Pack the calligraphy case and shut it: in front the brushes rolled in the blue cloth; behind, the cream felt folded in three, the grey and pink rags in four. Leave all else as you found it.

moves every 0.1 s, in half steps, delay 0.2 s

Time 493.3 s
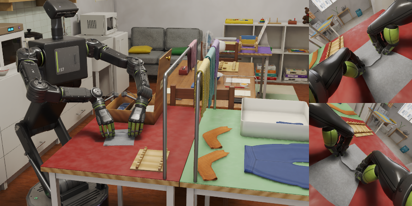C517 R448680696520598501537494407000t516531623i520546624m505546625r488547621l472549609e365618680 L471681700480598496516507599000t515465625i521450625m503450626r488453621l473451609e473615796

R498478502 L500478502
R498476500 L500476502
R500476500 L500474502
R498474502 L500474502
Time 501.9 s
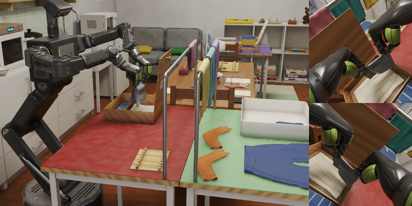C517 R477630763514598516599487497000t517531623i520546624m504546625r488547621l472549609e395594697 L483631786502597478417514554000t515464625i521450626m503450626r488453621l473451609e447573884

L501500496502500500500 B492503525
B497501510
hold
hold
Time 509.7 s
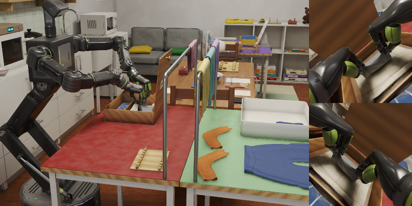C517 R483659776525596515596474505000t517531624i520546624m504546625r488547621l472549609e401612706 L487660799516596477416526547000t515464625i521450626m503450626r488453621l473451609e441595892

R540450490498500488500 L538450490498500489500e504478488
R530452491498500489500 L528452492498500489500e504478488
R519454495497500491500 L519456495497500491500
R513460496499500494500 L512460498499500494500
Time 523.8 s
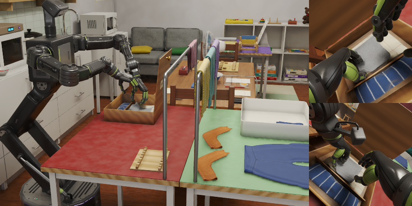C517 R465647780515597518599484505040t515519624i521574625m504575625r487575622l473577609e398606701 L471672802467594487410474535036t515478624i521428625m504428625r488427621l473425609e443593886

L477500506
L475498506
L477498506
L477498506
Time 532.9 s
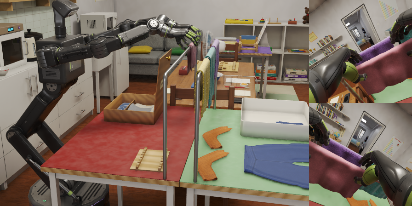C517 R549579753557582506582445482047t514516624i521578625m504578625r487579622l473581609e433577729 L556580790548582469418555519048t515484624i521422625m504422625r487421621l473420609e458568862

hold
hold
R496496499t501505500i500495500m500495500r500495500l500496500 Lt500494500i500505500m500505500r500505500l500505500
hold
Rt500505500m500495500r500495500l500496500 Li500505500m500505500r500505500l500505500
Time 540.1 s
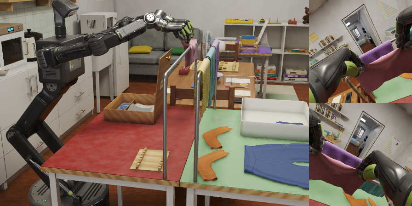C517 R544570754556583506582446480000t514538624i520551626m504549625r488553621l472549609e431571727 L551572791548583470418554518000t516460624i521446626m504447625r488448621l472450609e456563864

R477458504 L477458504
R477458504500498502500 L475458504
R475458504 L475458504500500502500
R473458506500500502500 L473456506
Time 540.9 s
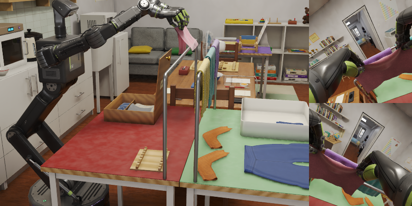C517 R535553756554584507583448481000t514538624i520551626m504549625r488553621l472549609e427561727 L542554793546584471417552518000t516460624i521446626m504447625r488448621l472450609e451554866

R462464508 L462464508501500504500e483478505
R460474508502500502500 L460474510e484480514
R458484507501500504500 L458482509499500504500
R456488509 L456486509501500504500
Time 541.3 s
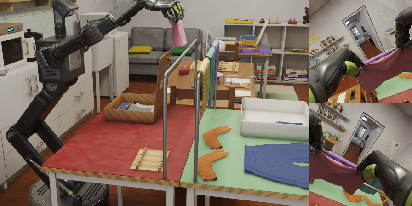C517 R526544758552585507584450481000t514538624i520551626m504549625r488553621l472549609e424557726 L533546795544585471415550519000t516460624i521446626m504447625r488448621l472450609e448550868

R454490511499500504500 L454490509501500504500
R452492508501500504500 L452492510
R450492510501500504500 L449492512501500504500
R452494510501500504500 L452494510
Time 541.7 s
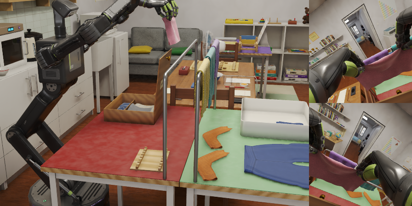C517 R518543760550586507586452481000t514538624i520551626m504549625r488553621l472549609e421556721 L525544797542586472414548519000t516460624i521446626m504447625r488448621l472450609e445548874

R458496509 L458496507501502504500
R468498507499500504500e497504491 L469498505
R479498505 L479498505
R489500502
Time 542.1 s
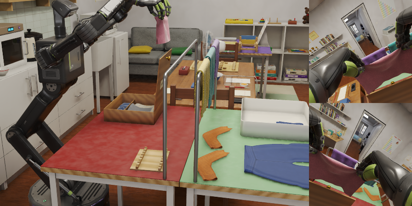C517 R508542762548587508587454480000t514538624i520551626m504549625r488553621l472549609e419555718 L515543799540588472413545520000t516460624i521446626m504447625r488448621l472450609e443547879

hold
hold
hold
hold
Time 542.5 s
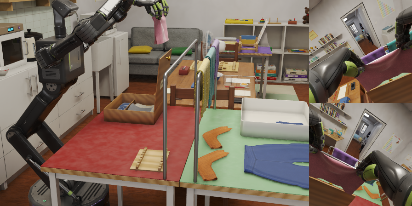C517 R507542762547588508587455480000t514538624i520551626m504549625r488553621l472549609e419555717 L514543800539588472413545520000t516460624i521446626m504447625r488448621l472450609e443547880

hold
hold
hold
L496498499
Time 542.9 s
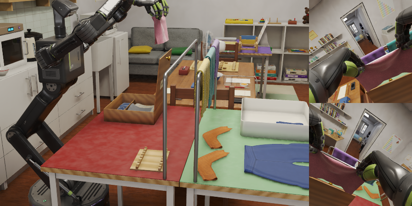C517 R507542762547588508587455480000t514538624i520551626m504549625r488553621l472549609e419555717 L514543800539588472413545520000t516460624i521446626m504447625r488448621l472450609e443547879

hold
hold
hold
hold
hold
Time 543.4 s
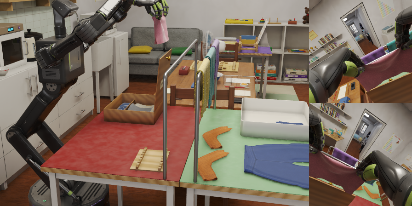C517 R507542762547588508587455480000t514538624i520551626m504549625r488553621l472549609e419555717 L514543800539588472413545520000t516460624i521446626m504447625r488448621l472450609e443547880

hold
B500494500
B500485500
B500474500
B500464500
R494498487502500498500 B500455500
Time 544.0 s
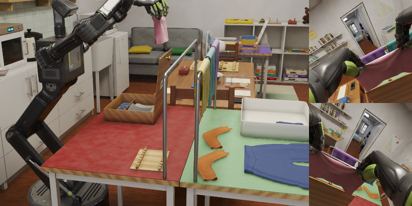C517 R506542760547588507587455481000t514538624i520551626m504549625r488553621l472549609e418555711 L513544797539588472413545519000t516460624i521446626m504447625r488448621l472450609e442546873

B500448500
B500443500
B500439500
B500438500
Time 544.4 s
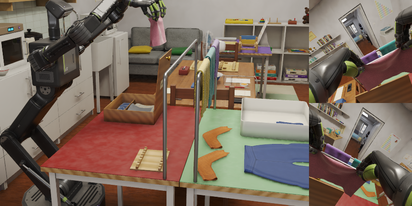C517 R502542738548588508587455480000t514538624i520551626m504549625r488553621l472549609e413555690 L508543775539588472413545520000t516460624i521446626m504447625r488448621l472450609e437546852

B500439500
B500441500
B500447500
B500454500
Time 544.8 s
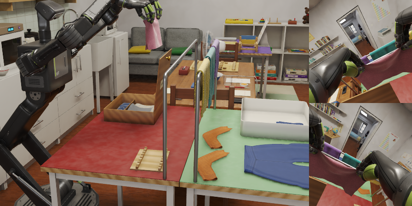C517 R495542709548588508587455480000t514538624i520551626m504549625r488553621l472549609e407555664 L502543746539588472413545520000t516460624i521446626m504447625r488448621l472450609e431547826

B500462500
B500471500
B500481500
hold
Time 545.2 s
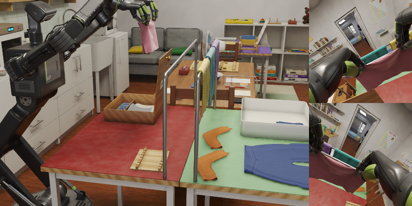C517 R491542693548588508587455480000t514538624i520551626m504549625r488553621l472549609e403555648 L498543730539588472413545520000t516460624i521446626m504447625r488448621l472450609e427547810

hold
hold
hold
hold
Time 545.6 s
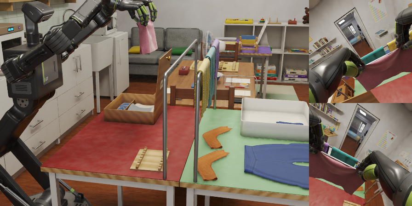C517 R491542691548588508587455480000t514538624i520551626m504549625r488553621l472549609e403555646 L498543728539588472413545520000t516460624i521446626m504447625r488448621l472450609e426547808

R495498491
hold
hold
hold
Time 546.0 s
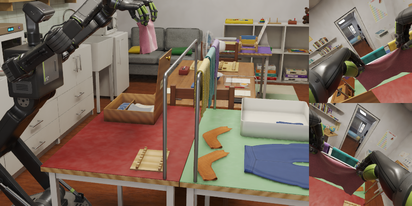C517 R491542690548588508587455480000t514538624i520551626m504549625r488553621l472549609e403555645 L498543728539588472413545520000t516460624i521446626m504447625r488448621l472450609e427547808

hold
R494514499500498500500 L492512499500498500500
R489530494500498502500 L486530496500498502500
R487548490501496504500 L483548493501496504500
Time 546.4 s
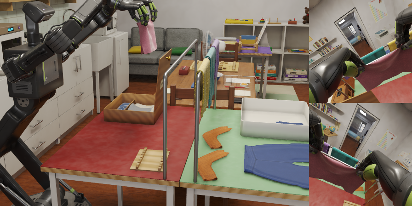C517 R491542691548588508587455480000t514538624i520551626m504549625r488553621l472549609e403556644 L497544728539588472413545520000t516460624i521446626m504447625r488448621l472450609e427547808

R485562490501494506500 L479562493501494504500
R484574489501494506500 L477572490501494504500
R484576489501492506500 L477574492501494506500e507514509
R485578492501492506500 L477578492501492506500e505512507
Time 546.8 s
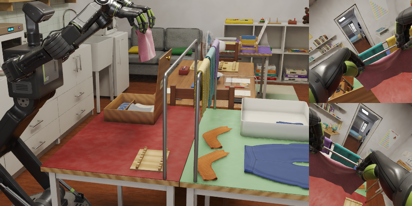C517 R488554689544589510589457483000t514538624i520551626m504549625r488553621l472549609e402563637 L494556726538589474411543517000t516460624i521446626m504447625r488448621l472450609e428550811

R487578492501492506500 L477576492501492506500e510516504
R489578492501494506500 L479578493501494506500e512520500
R491578492501494506500 L483578493501494506500e513520496
R493580493501492508500 L485580493501492506500e515520492
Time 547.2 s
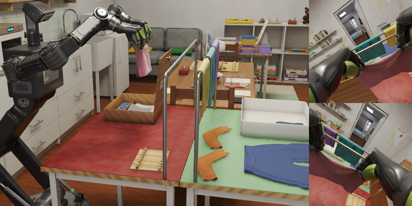C517 R485574687540591513592462488000t514538624i520551626m504549625r488553621l472549609e400573629 L488575725535591477408538512000t516460624i521446626m504447625r488448621l472450609e430554813

R495578495501492508500 L487578494501492506500e516520490
R497578495501492506500 L489576494501492506500
R497580495501492506500 L488580496501492506500
R498578498499490506500 L489578494501492506500
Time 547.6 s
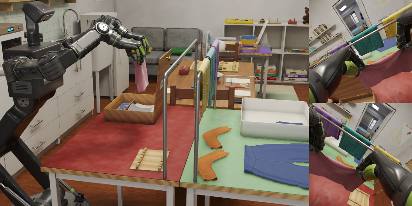C517 R485592685534593516594467493000t514538624i520551626m504549625r488553621l472549609e398582624 L486593723531593479406533506000t516460624i521446626m504447625r488448621l472450609e433558811

R501578496499490506500 L489578494499492506500e519528481
R501578496501490506500 L491578494499490506500e517524481
R501576496501492506500 L492578497501490506500
R503578496499492506500 L490578496501492506500
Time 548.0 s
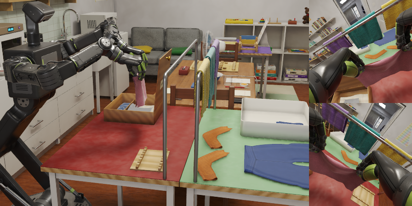C517 R485610685528594518596471500000t514538624i520551626m504549625r488553621l472549609e396591621 L484611722528594481404529500000t515460624i521446626m504447625r488448621l472450609e437564808

R505578497499490504500 L492576497499492504500
R506578499501490504500 L494578497499490504500e516534474
R507576497501492506500 L494576497499492506500
R507568497499492506500 L496568497499492506500
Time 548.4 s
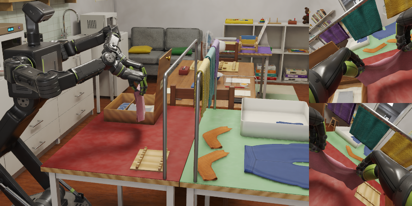C517 R486627684523595520597475507000t514538624i520551626m504549625r488553621l472549609e395599620 L482629721526595483403525493000t515460624i521446626m504447625r488448621l472450609e441572803

R506556499499494504500 L496558499501494504500
R504538501500496502500 L498540502502496502500
R502526500 L498526502500496502500
R500512502500498500500 L498512502
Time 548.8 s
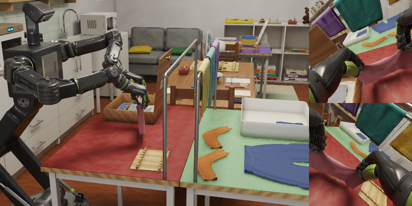C517 R488639683519596520597479511000t514538624i520551626m504549625r488553621l472549609e396604621 L482641721523596484403522490000t515460624i521446626m504447625r488448621l472450609e443579800

hold
hold
R498496500
hold
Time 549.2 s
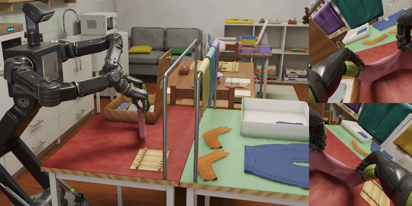C517 R488642683518596520597479512000t514538624i520551626m504549625r488553621l472549609e396605622 L482643721523596484403521488000t515460624i521446626m504447625r488448621l472450609e443580799

hold
L500496502
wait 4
R498504502 L498504502e501498496
R496510501 L496510501
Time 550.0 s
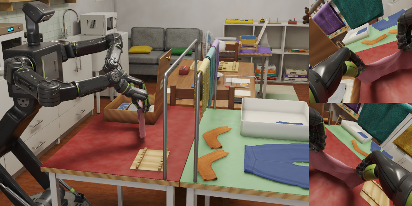C517 R488642683518596520597479512000t514538624i520551626m504549625r488553621l472549609e395605622 L482643721523596484403521488000t515460624i521446626m504447625r488448621l472450609e443580799

R492516501 L492516501
R488522498 L486524500
R482528497500500502500 L480530499
R474534498 L474534498
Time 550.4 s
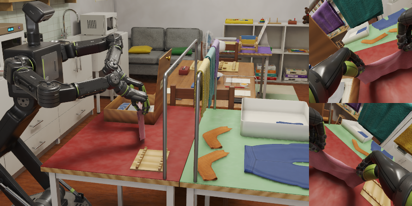C517 R486647683518596520597479512000t514538624i520551626m504549625r488553621l472549609e394607621 L480648721522596484403521488000t515460624i521446626m504447625r488448621l472450609e444581799

R462538498500500502500 L464538498500500502500
R452542496 L452542496e505522485
R444542495499500504500 L444544493500500502500e504524474
R440544494 L440544492500500502500e504526472
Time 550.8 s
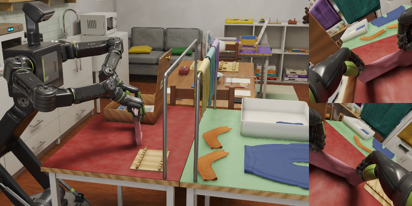C517 R479654682517596520597480512000t514538624i520551626m504549625r488553621l472549609e390611618 L473656720521596484403520488000t515460624i521446626m504447625r488448621l472450609e445586796

R442540495 L444542495499500504500
R448538496502500502500 L450540494
R454538497501500504500 L454540497500500502500
R458534497499500504500 L458534497500500502500
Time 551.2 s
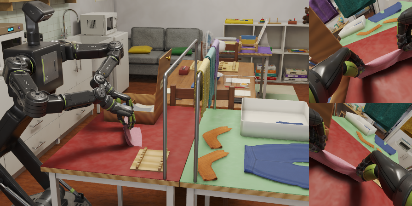C517 R466665680515597520598483512000t514538624i520551626m504549625r488553621l472549609e381615614 L460666718519597484402518488000t515460624i521446626m504447625r488448621l472450609e445593791

R458532497 L460532498
R460532500500500502500 L460532496500500502500e500524478
R462530498500500502500 L462532498499500504500e498524477
R464528498499500504500 L466530499e497522479
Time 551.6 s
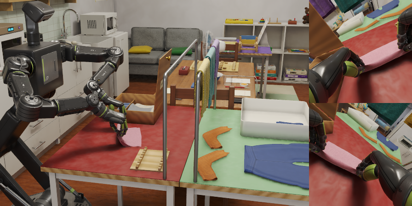C517 R458672679513597520598484512000t514538624i520551626m504549625r488553621l472549609e375618611 L452673718518597484402516488000t515460624i521446626m504447625r488448621l472450609e445599786

R470524497 L470526497500500502500e498522486
R476518500 L476518498
R482514499 L482514501
R488506502 L488508500
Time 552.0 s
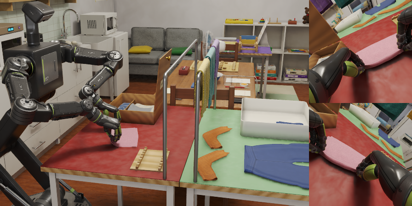C517 R452677678511597520598486512000t514538624i520551626m504549625r488553621l472549609e371620610 L446679717517597484402515488000t515460624i521446626m504447625r488448621l472450609e445604782

R493502503
hold
hold
hold
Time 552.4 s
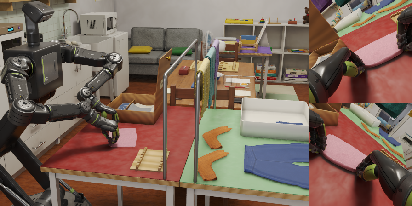C517 R450679678511597520598486512000t514538624i520551626m504549625r488553621l472549609e370621610 L444680716517597484402515488000t515460624i521446626m504447625r488448621l472450609e445606782

hold
hold
R501496504
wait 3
R498498502t502512496i500492497m500497498l500501500 L498498502t501488496i500508497m500502499l500499500
Rt502506498i500498499m500502499r500503500l499505500 Lt500496498i500503498m500498500r500497500l499495500
R496498501t501497500i500507500m500510500r500507501l499512500 L496498501t500505500i500495499m500493500r500492501l500490500
Rt501497501i500508500m500509500r500506501l500510500 L495498503t500507501i500494500
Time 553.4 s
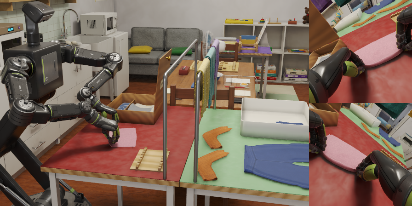C517 R451678678511597520598486512000t514538624i521551626m504550625r488554621l472550609e370621610 L444680716517597484402515488000t515459624i521446626m504446625r488447621l472449609e445606782

R496496501t501491501i500513500m500511500r500507500l500510500 L494498501t500510501i500491500m500492500r500493500l500491500
R493496503t500494501i500508500m500506500l500507500 L494498501r500495500l500493500
R491496503t500495500m500504500r500504500 L492496501
R488496500i500501500m500502500r500503500l500504500 L488494502t500502500i500498500m500498500r500497500l500496500
